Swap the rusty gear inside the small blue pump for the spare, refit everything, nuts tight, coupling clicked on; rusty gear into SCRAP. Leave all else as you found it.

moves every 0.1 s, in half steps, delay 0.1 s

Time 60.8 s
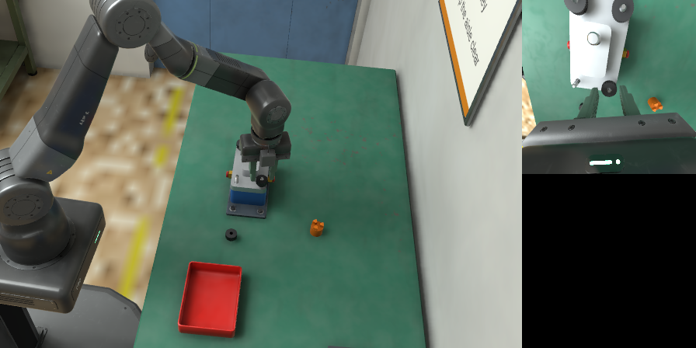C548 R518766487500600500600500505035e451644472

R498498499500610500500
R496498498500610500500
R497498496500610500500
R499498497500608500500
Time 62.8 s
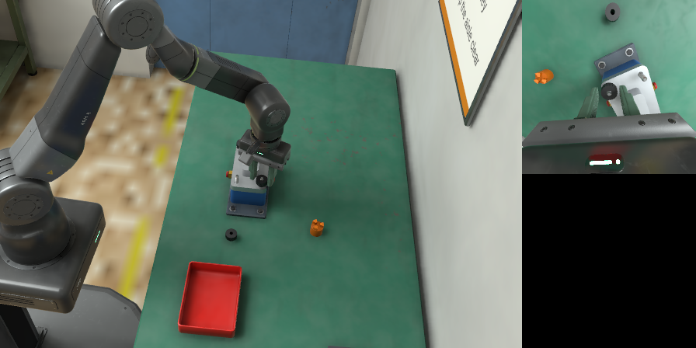C548 R518768486500600500409500542035e452645473

hold
hold
R496498498
hold
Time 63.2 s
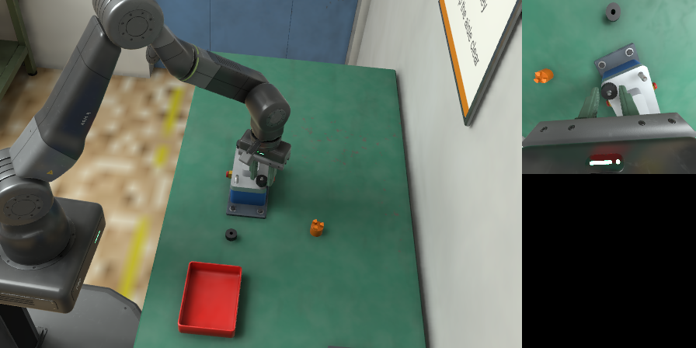C548 R518768487500600500409500542027e452645473

hold
R496498498500498500500
R496498498500464500500
R496498498500420500500
R496498498500396500500
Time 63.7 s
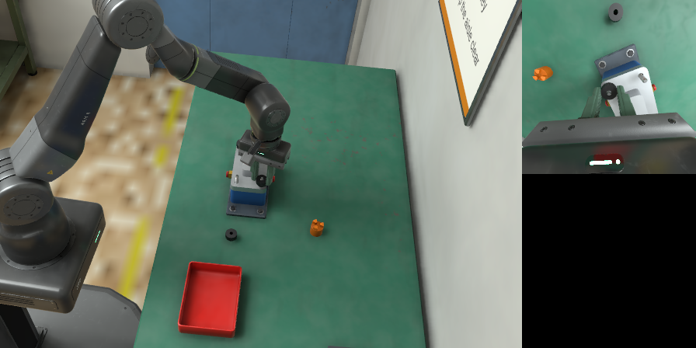C548 R518768487500600500405500531027e452645473

R496498498500390500500
R496498498500390500500
R496498498500392500500
R496498498500392500500
